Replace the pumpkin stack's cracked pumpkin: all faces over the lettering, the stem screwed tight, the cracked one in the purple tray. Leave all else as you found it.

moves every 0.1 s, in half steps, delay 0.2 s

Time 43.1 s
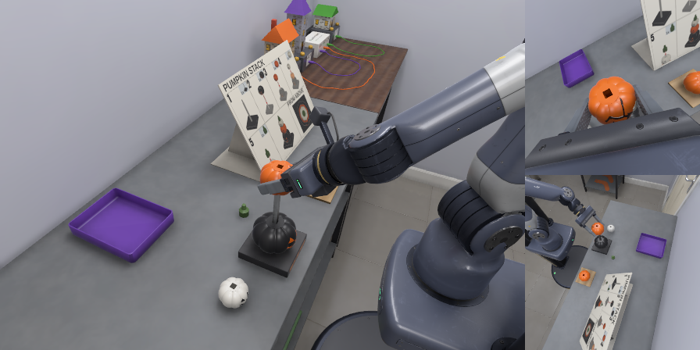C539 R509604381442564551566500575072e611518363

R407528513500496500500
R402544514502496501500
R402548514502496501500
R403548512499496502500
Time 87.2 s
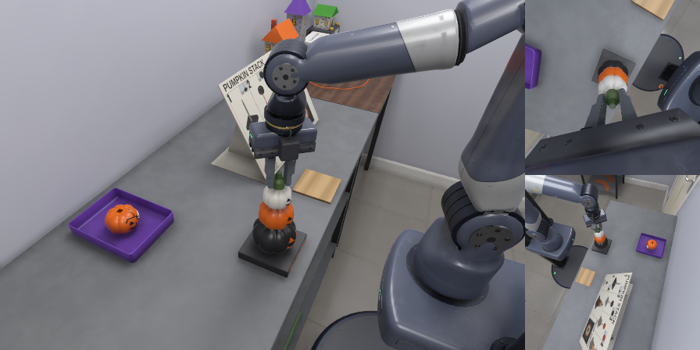C539 R512608380500600500599500515024e589518364

R501502498498610501500
R501502498498610501500
R501502498498610501500
R501502498498612501500
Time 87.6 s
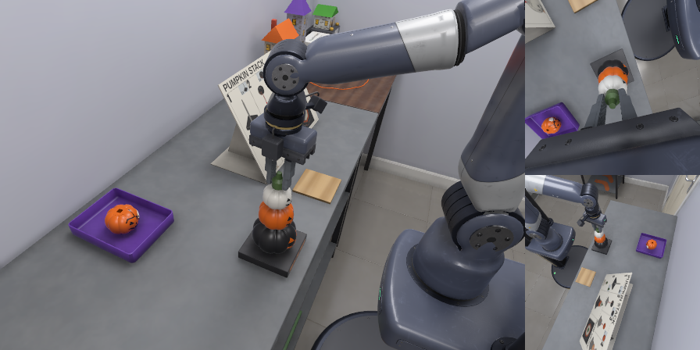C539 R512608380500600501578500437024e589518364

R501502498498610501500
R501502498498608499500
R501502498498610499500
R500502500498610501500
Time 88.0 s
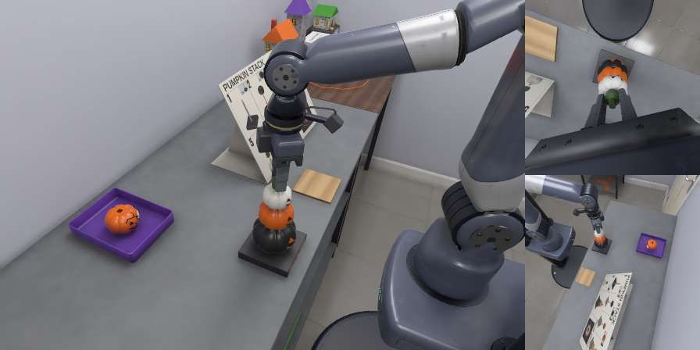C539 R512608379500600501506501400024e589518364

R500502500498610501500
R500502500498610501500
R500502500498612501500
R500502500498612501500
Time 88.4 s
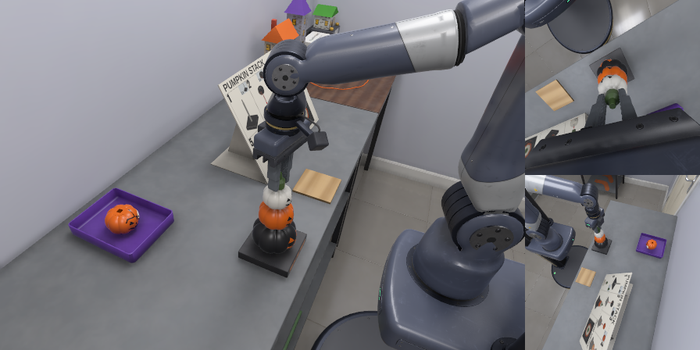C539 R512608379500600501431501427024e589519364

R500502500498608501500
R500500500499612502500
R502500501499612502500
R502500501499610502500
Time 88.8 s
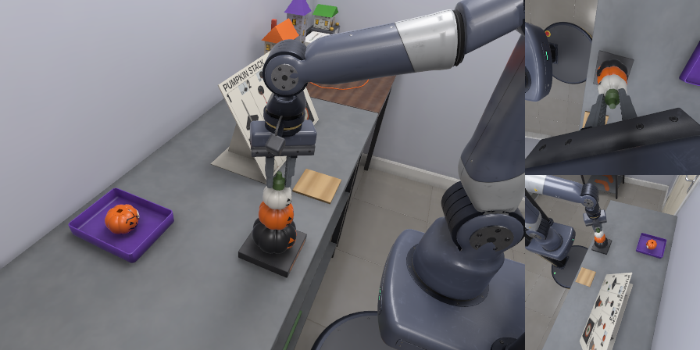C539 R512608379501600500400501502024e589519364

R502500501499608502500
R502500501499608502500
R502500501500610500500
R502500501500602500500
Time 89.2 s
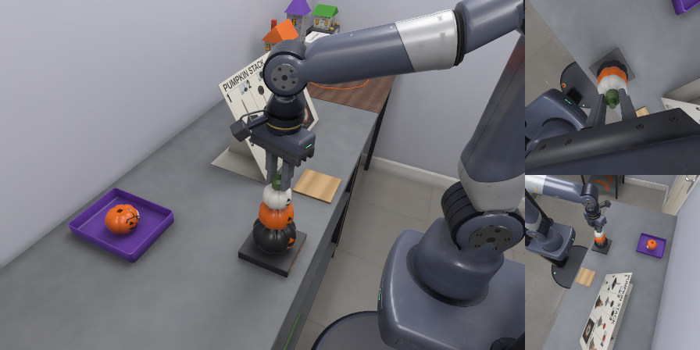C539 R512608379500600500434500575024e589519364

R502500499500562500500
hold
hold
R502500499500500500500
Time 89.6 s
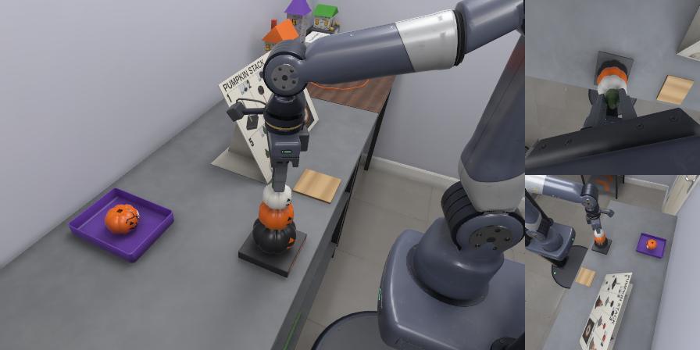C539 R512608379500600500497500600024e589519364

hold
hold
R502500499500498500510
hold
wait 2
